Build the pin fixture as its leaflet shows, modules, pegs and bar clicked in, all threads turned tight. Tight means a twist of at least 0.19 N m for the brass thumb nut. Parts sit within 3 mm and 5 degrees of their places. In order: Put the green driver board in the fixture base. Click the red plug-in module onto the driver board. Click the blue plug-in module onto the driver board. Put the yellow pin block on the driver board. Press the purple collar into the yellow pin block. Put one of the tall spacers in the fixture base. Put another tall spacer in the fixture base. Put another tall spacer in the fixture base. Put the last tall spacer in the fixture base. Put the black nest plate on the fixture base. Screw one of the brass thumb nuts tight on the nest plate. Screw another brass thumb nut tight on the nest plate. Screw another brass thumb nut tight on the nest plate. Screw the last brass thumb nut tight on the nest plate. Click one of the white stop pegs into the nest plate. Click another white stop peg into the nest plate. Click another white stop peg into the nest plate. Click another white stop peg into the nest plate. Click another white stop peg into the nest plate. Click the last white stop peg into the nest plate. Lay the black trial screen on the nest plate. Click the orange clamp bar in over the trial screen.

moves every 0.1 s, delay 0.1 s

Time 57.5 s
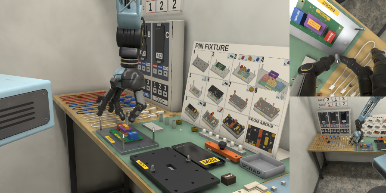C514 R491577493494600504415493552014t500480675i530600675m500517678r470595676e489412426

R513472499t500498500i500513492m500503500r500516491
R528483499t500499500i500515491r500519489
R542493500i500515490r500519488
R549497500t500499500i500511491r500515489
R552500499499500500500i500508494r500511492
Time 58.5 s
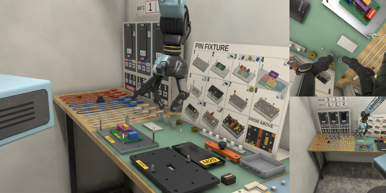C514 R529568492494600503415493552022t500476676i530624657m500522678r470624657e506417414

R503511500i500504496
R500504500i500505496
hold
hold
R500508500i500501499
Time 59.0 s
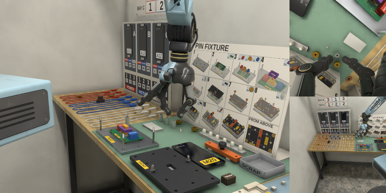C514 R533573492494600503415493552022t500476676i530624658m500522678r470624657e508420415

R500515500
R500517501
R500514500
R500510500
R500506500
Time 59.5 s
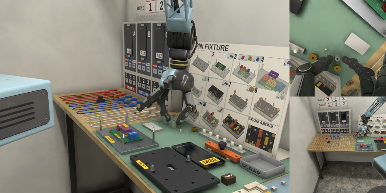C514 R533579492494600503415493552022t500476676i530625657m500522678r470624657e510424417

hold
hold
hold
Rt500503500m500497500
Rt500504500m500495500
hold
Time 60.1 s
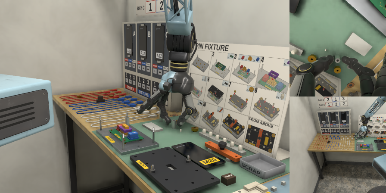C514 R533581492494600503415493552020t500477676i530625657m500520678r470624657e510425418

Rt500504500m500495500
Rt500504500m500496500
Rt500501500m500498499
Rt500504499i500497502m500493497r500497503
Rt500507497i500493506m500488495r500493506
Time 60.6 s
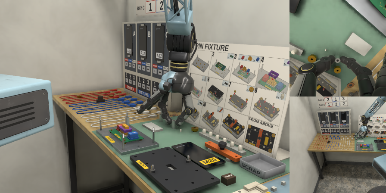C514 R533581492494600503415493552012t500481676i530625657m500516678r470624657e510425418

Rt500508496i500493506m500486494r500493506
Rt500509497i500492506r500492506
R500497500i500492506m500487495r500492506
R500492500i500492506r500492506
R499482498500504500500i500492505r500492505
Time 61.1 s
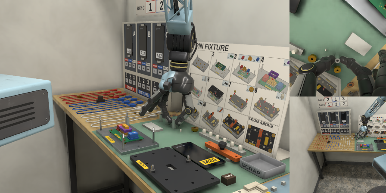C514 R533580492494600503415493552009t500482675i530613666m500514677r470614666e510425418

R498471495500510500500t500508497i500492505r500492505
R495466488500515500500i500492505r500492505
R491470480500516500500i500492505r500492505
R487478473500517500500
R485485468499517501500
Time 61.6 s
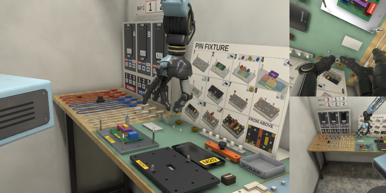C514 R530566486496600505428493570009t500482675i530602674m500514677r470602674e503413412

R484491466499517501500
R484497464500517500500
R483499464500517500500
R484499464499517501500
R484500465499517501500
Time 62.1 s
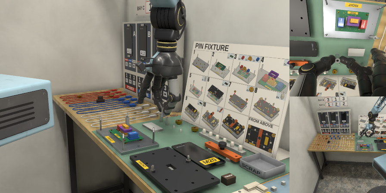C514 R521562467498600507455493589009t500482675i530599675m500514677r470600675e492400404

R484500465499517500500
R486501471499513500500
R492503484500507500500
R498504494500503501500
R500502498499501501500
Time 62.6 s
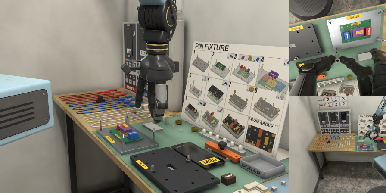C514 R514563454499600507476493597009t500482675i530599675m500514677r470600675e485394400

hold
hold
hold
R497503500499500499500
R495505500
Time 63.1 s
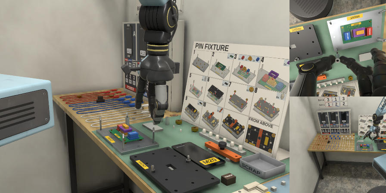C514 R514564453498600506477494597009t500482675i530599675m500514677r470600675e486394400

R495505500499500499500
R499504499
R500505500
R500505500
R500506500
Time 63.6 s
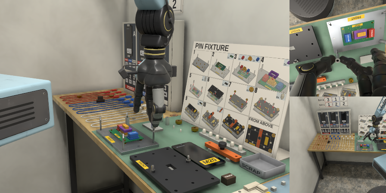C514 R513566453499600505477495597009t500482675i530599675m500514677r470600675e485395403

R500509500
R500513500
R500516500
R500517500
R500516500
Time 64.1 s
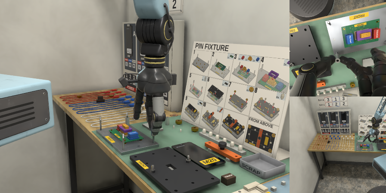C514 R513573453499600505477495597009t500482675i530599675m500514677r470600675e488399407

R500512500
R500509500
R500505500
R499503499
hold
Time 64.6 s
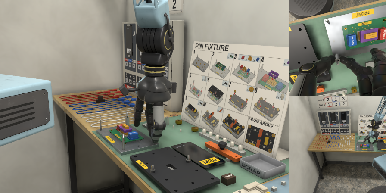C514 R513578453499600505477495597009t500482675i530599675m500514677r470600675e491403411

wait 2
Rt500504498m500494498
R500499500t500499500m500499500
Rm500501500
hold
R500496500t500499500m500501500
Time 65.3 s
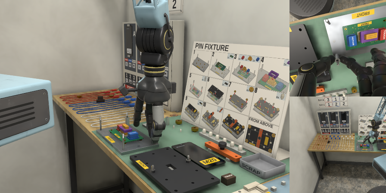C514 R513578453500600505477495597011t500481675i530599675m500515678r470600675e491402411

R500490500
R500478500t500495500m500504500
R501469502500499500500t500496500
R502473510500495500500t500497500i500507496r500507496
R503484521500490500500i500514491m500502500r500514491
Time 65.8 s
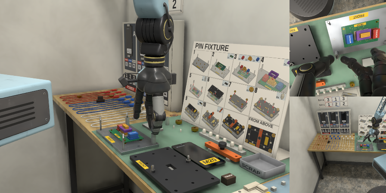C514 R513570453500600505476495597018t500478676i530599675m500519678r470600675e487397405

R506493532500486501500i500519487m500502500r500515490
R507496538500484501500t500499500i500517488r500514490
R507498540500483500500i500512491r500513490
R506500541501482500500i500507494
R506500541501482500500r500506495
